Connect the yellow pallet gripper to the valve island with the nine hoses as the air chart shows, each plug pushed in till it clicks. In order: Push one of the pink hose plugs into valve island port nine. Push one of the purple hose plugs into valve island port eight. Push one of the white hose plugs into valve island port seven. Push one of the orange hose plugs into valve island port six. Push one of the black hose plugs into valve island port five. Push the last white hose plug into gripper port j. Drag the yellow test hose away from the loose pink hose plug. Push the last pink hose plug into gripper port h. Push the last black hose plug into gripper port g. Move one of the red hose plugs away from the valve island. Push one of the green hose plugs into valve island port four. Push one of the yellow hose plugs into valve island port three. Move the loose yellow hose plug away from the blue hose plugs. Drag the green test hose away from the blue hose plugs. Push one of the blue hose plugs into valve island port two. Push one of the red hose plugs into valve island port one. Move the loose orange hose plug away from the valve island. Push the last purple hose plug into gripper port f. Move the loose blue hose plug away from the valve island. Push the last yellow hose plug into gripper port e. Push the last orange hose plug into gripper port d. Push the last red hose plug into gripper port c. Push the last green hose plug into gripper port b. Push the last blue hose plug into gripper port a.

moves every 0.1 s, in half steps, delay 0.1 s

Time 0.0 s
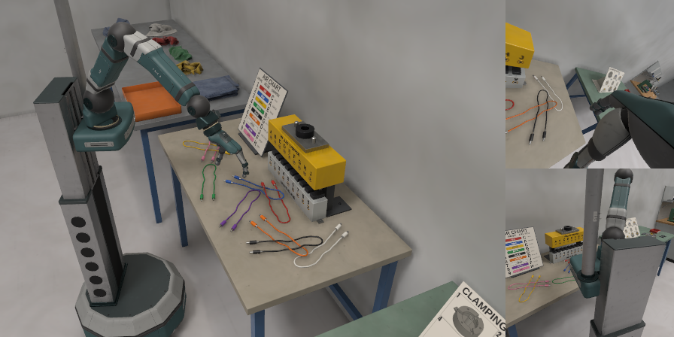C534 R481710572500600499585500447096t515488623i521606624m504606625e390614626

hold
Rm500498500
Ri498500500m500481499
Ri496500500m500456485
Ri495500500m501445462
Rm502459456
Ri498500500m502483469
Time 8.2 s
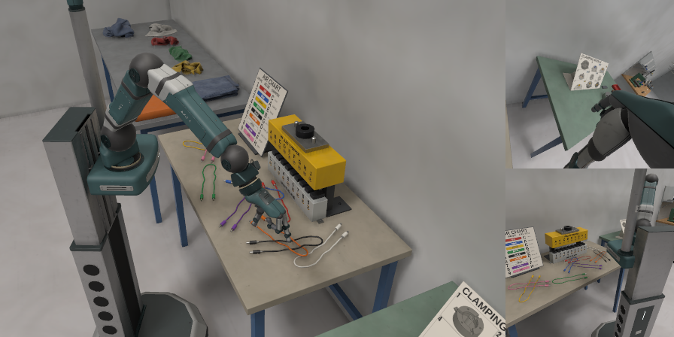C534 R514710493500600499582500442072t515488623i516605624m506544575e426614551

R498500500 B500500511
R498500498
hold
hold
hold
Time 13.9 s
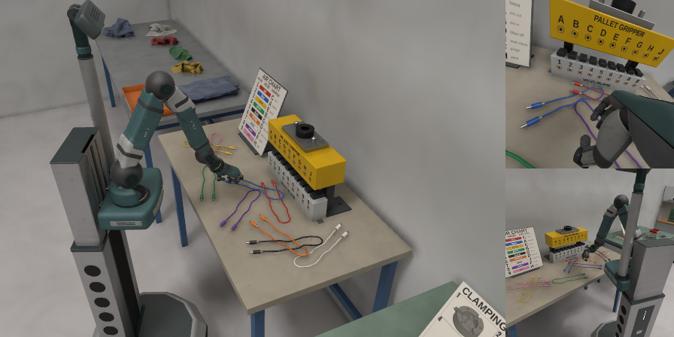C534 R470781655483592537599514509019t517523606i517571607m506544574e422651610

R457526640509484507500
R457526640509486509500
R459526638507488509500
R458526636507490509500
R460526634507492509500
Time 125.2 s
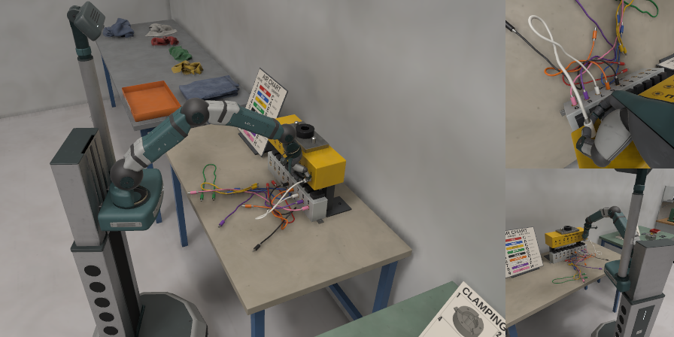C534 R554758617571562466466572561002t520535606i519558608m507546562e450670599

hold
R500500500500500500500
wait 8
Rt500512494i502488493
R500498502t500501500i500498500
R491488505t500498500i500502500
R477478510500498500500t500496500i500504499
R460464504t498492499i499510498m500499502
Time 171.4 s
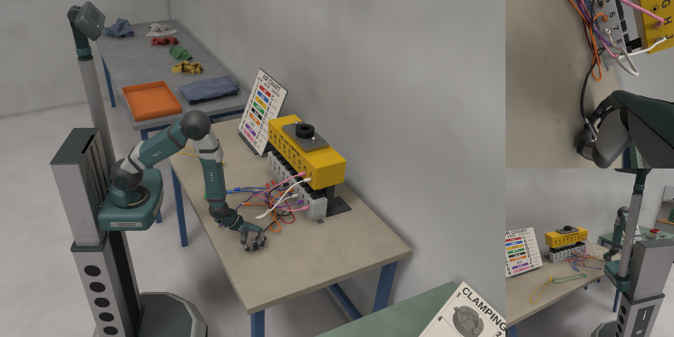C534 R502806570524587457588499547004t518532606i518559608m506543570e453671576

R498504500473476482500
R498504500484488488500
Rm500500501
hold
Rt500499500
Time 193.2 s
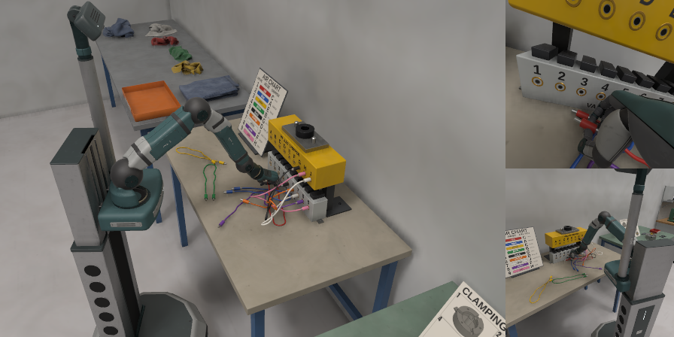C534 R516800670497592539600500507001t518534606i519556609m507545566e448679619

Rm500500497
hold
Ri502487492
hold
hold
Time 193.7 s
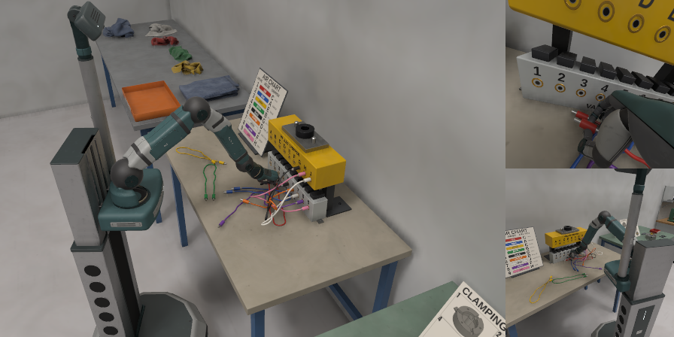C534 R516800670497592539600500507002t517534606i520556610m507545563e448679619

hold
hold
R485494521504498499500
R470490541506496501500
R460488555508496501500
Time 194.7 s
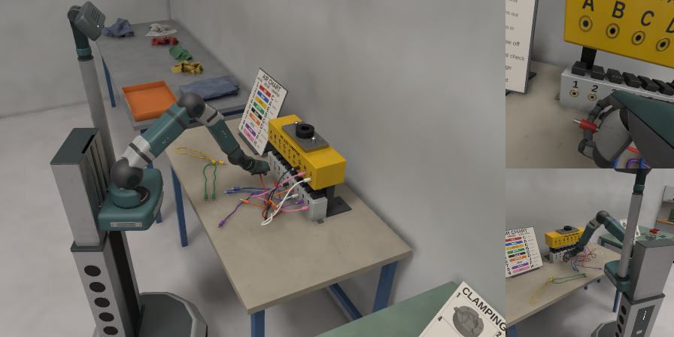C534 R504796687494589546599499513002t517534606i521556610m507545563e442677626

R450494579508488499500
R448498581506486499500t503509495i501486490
R446500583506486499500t503508496i501487491
R446498583506486499500t503509495i502486491
R446498581506486499500i503487492
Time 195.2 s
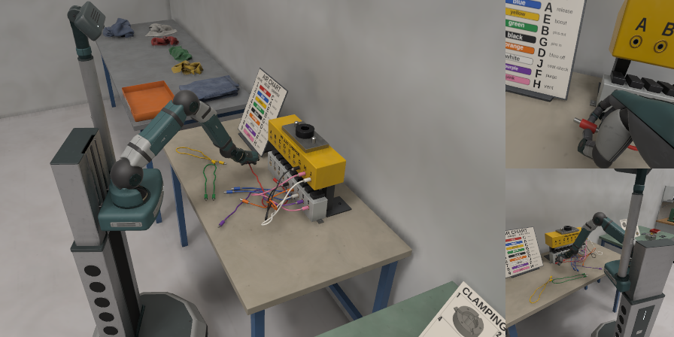C534 R491795708490586550597497524002t518534606i518556609m507545563e435680635

R448496581506488499500t501508496
R450488579508488499500
R449482577508488499500
R453472572510490498500
R454464570512492498500
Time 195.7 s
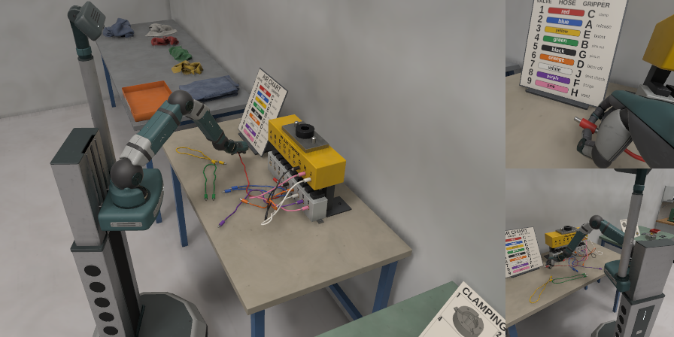C534 R477793729485583553593495535002t519534606i518556609m507545563e429683643

R456460568514492498500
R457458563514492498500
R459456563512492498500
R459456563512494500500
R464462556512494500500
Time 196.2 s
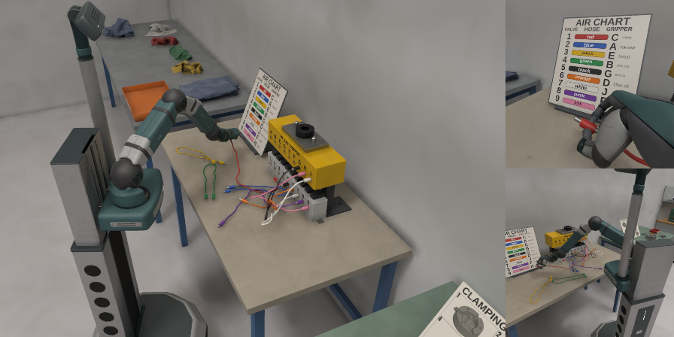C534 R466782747482577561590489541002t519534606i518556609m507545563e422683647

R469470545510494498500t500509495i503486491
R482482525t500508496i503487492
hold
hold
hold
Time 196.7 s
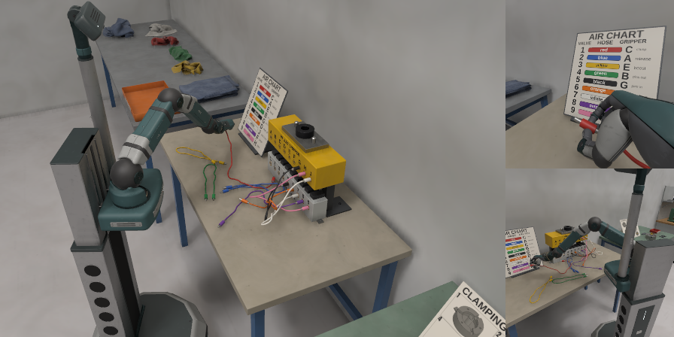C534 R460775757480574565589486544002t518534606i518556609m507545563e418684649

hold
hold
hold
R490476512506500499500
R481452523510498500500
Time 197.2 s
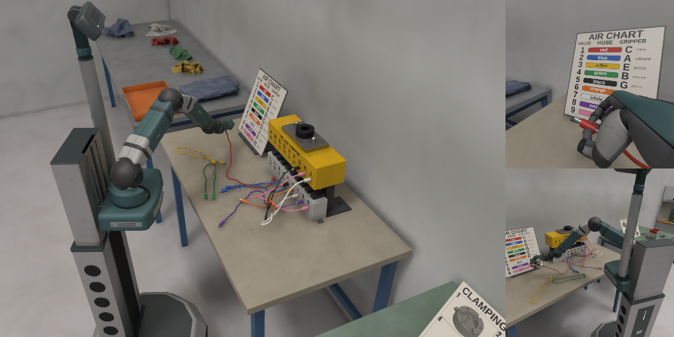C534 R460775757480573565589485544002t518534606i518556609m507545563e418683649

R473432533514496500500
R467424537516496500500
R466416542516496500500
R468416539516496500500
R471416535518496499500
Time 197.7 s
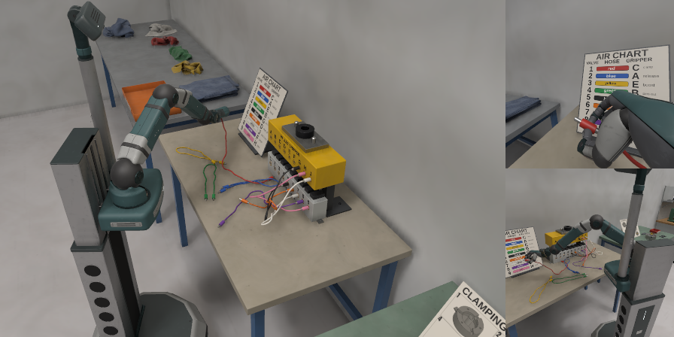C534 R453758766478565573588480544002t518534606i518556609m507545563e414678648

R474416530518496499500
R481414523516498500500
R486414516516498500500
R491414509516500500500
R495416507516500500500
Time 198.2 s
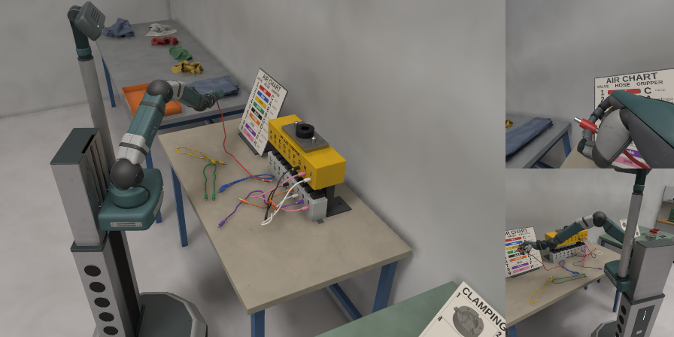C534 R447733774477552582586472542002t518534606i518556609m507545563e409671645

R497416505516500500500
R498414502516500498500
R498414502516500498500
R498416502516500500500
R499416504516500500500
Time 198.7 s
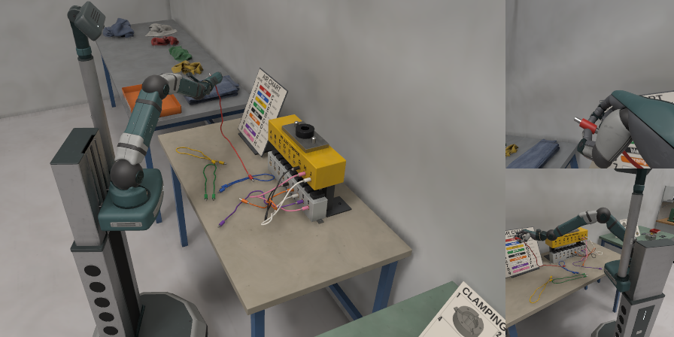C534 R447712775478542588586466538002t518534606i518556609m507545563e408666641

R499416504514500498500
R498426502512500498500
R498438502512500500500
R500464500
R500488500
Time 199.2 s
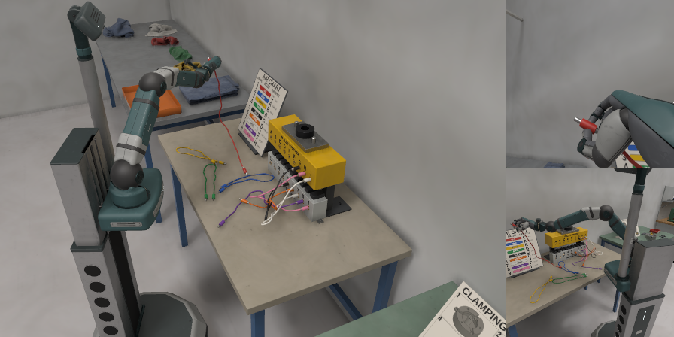C534 R446691776478531593586461533002t518534606i518556609m507545563e406663638

hold
hold
hold
hold
hold
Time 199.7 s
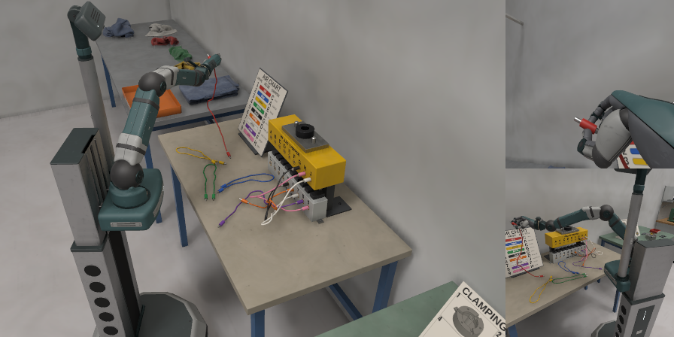C534 R446690776478530593586460533002t518534606i518556609m507545563e406663638

hold
hold
hold
hold
hold
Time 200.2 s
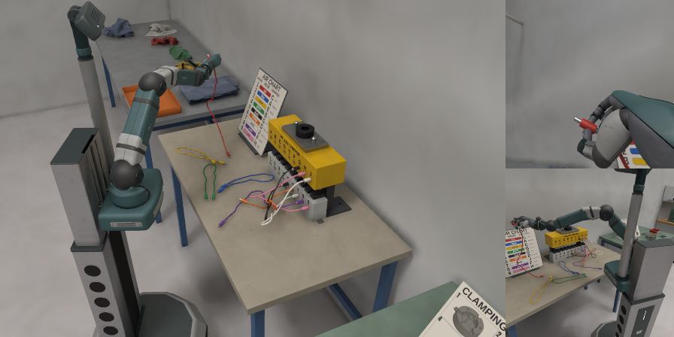C534 R446690776478530593586460533002t518534606i518556609m507545563e406663638

hold
hold
hold
hold
hold
R521506489500504500500
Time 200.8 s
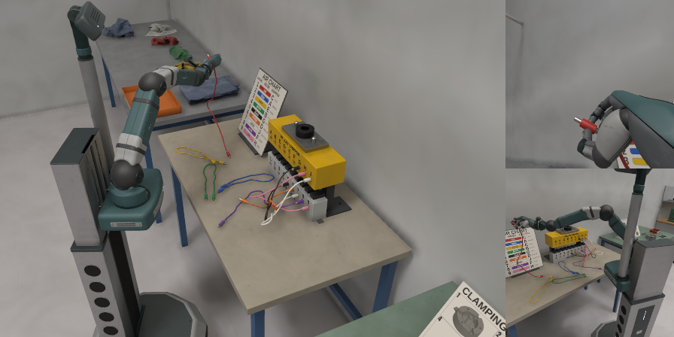C534 R446690776478530593586460533002t518534606i518556609m507545563e406663638

R541514475498506500500
R554518467496508501500t500508496i503487491
R556520467496508501500
R553532474496508501500
R544546485494506501500
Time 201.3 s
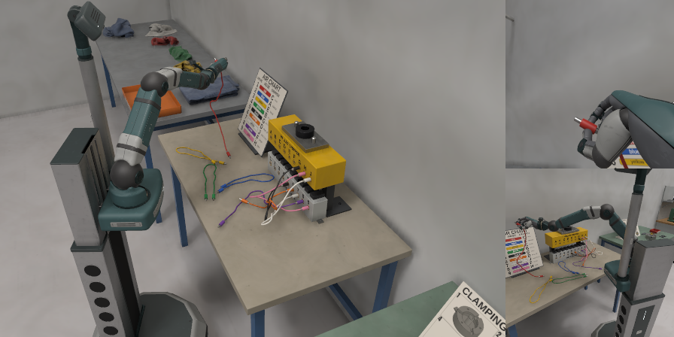C534 R458694769484532593588462528002t517534606i518556609m507545563e410662636

R525562506494502499500
R502572526494498499500
R485574537494496499500
R480574540494496499500
R476574538494494499500
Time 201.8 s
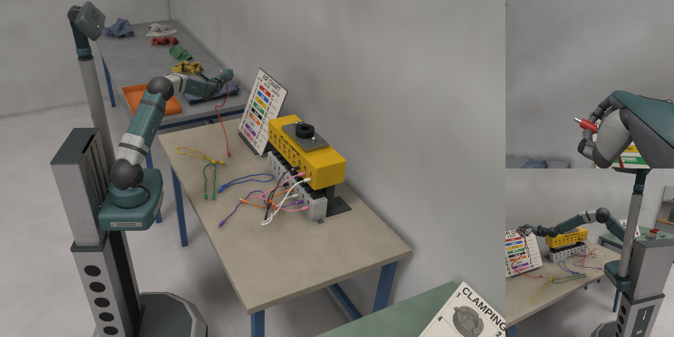C534 R461710773484537592588463530002t517534606i518556609m507545563e412669642

R471578537491494497500
R469578535491494495500
R467578534491494493500
R462578530491492491500
R458580529488492490500
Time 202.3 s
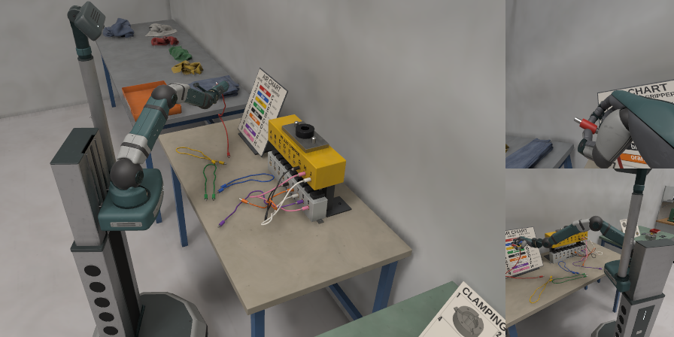C534 R452733784480545587584462539002t517534606i518556609m507545563e412685653

R458580527488492488500
R457580523488492488500
R454580519484490488500
R455580513482490489500
R452580501478490487500
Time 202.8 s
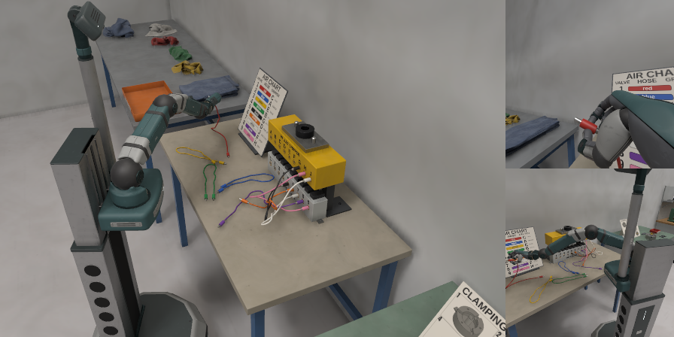C534 R440755790479558579576459551002t517534606i518556609m507545563e409698659

R448578494476488488500
R448574488474488488500t500509496i503486491
R447576482470486487500t500508497i503487492
R448574480470484487500
R446572480470484488500t501510494i503485490
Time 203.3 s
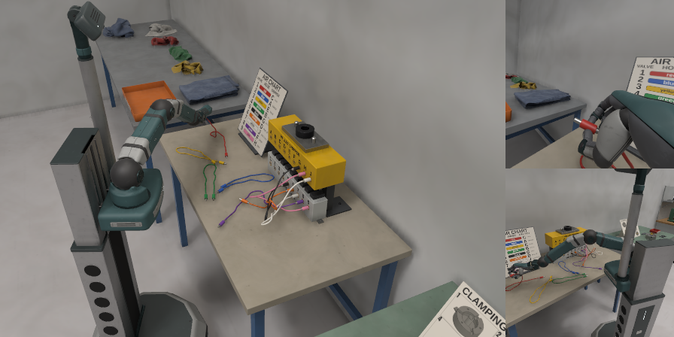C534 R427777787478577560564465568002t516533607i518556609m507545563e405702662

R448570480470484488500i503486491
R451568481470482488500t502510495
R453558483472482488500t502509496i502487492
R458552480472484490500t502510495i503485491
R460548480472484492500t502509495i502486492
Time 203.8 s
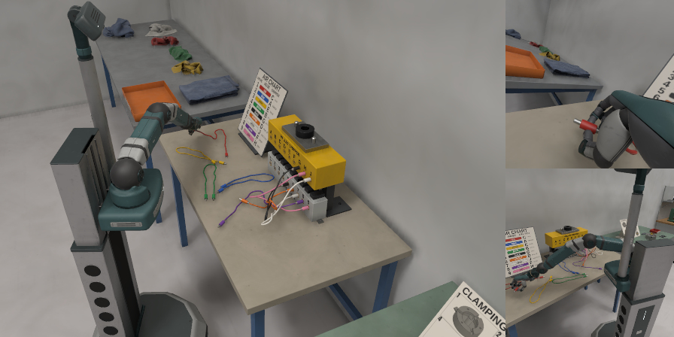C534 R415794781480591536551478583002t516533607i519556608m507545563e401706664

R460546480472484492500t502508495i502488492
R465540483474484492500
R472534486479486493500
R483520493
R493506497496498499500
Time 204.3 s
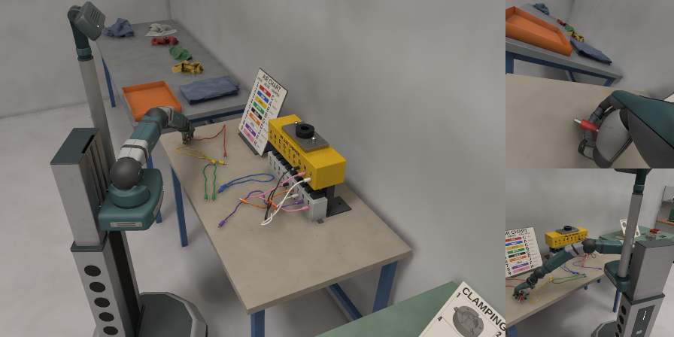C534 R406806776483598510536496593002t516533607i518556608m507545563e397714666

hold
R500498500500500500500
hold
hold
hold
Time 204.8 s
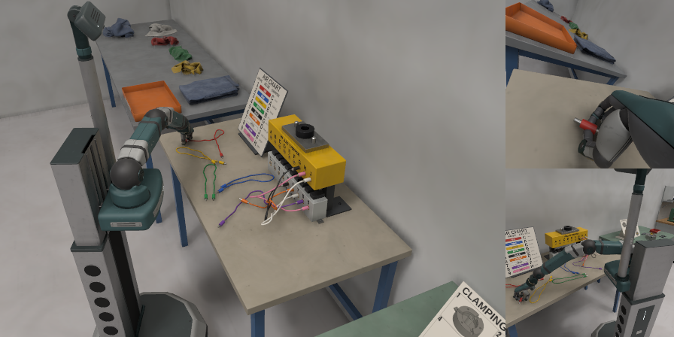C534 R405807775483598509536497593002t517533606i519556608m507545563e397714666

R500498502
hold
hold
hold
hold
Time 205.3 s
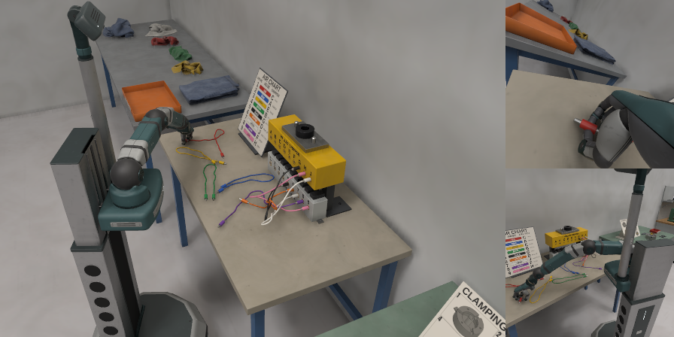C534 R405807776483598510536497593002t517533606i519556608m507545563e397714666

hold
hold
hold
Rt501505497i501492496
Rt500501500i500498500
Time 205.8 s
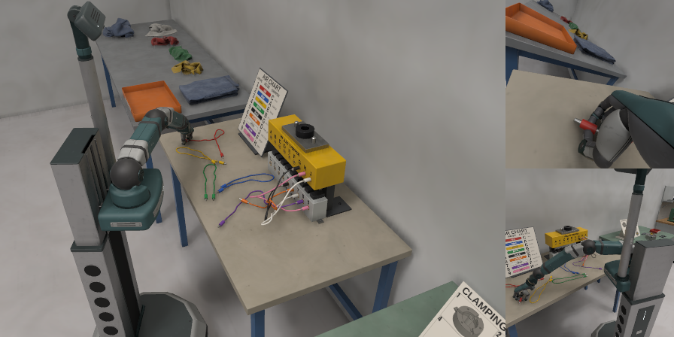C534 R405807776483598510536497593002t517533607i519556608m507545563e397714666

Rt500498500i500501500
Rt500496501i500503499
Rt499492499i499509498m500499502
Rt500490500i499512498m500499506
Rt500494500i499508500m500498507
